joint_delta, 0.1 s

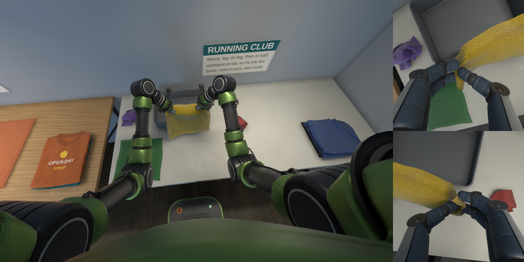R joints -6 18 101 38 -104 85, 617 -107 1067, 37 0 -93, 29 -95 12, 0, tips 0 -6 141, 12 7 144, -12 8 145. L joints -8 20 99 36 -110 77, 614 94 1066, 37 0 -93, -46 -87 -19, 0, tips 0 7 141, 12 -7 144, -12 -9 144. Torso joints 752. Base. Camera 100 -7 1739, 48 -5 -88, -11 -99 0

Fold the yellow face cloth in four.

R499467523501504487500t500522487i500482491m500480489 L497466525497511496500t500478487i500518490m500520490 B500500500
